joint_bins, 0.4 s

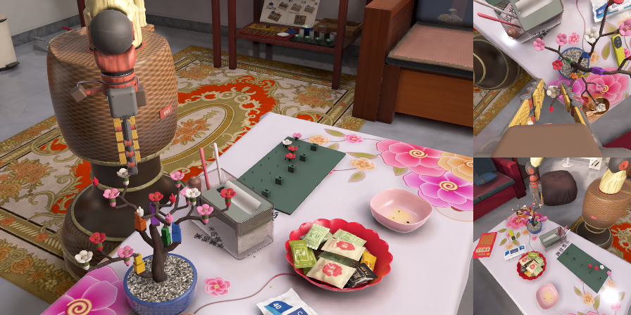R joints 47 21 32 86 1 41 -94, 432 -428 306, 0 1 -100, 72 -69 -1, 39. Torso joints 68. Base. Camera 1082 -1112 855, -42 75 -51, 87 49 -1

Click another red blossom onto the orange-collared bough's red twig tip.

99 121 134 138 128 118 138 75 128 128 128 128
